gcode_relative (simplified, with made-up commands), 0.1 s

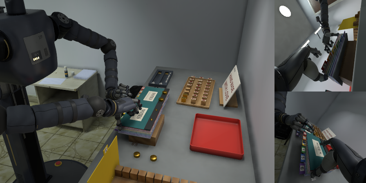R 532 -18 884, 17 38 -91, 37 83 42, 96, tips 14 -15 122, 24 102 125, 6 106 125, -10 40 66, -22 39 59. L 494 125 886, 97 -24 0, 17 69 -71, 74, tips 14 -2 124, 24 -91 126, 6 -90 125, -10 -40 66, -21 -39 60. Base. Camera 846 -816 1433, -29 84 -45, 95 32 -2

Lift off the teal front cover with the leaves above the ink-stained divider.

T2 G91 G1 X0.2 Y0.1 Z0.4 A-0.6 B0.1 C0.1 S72.4
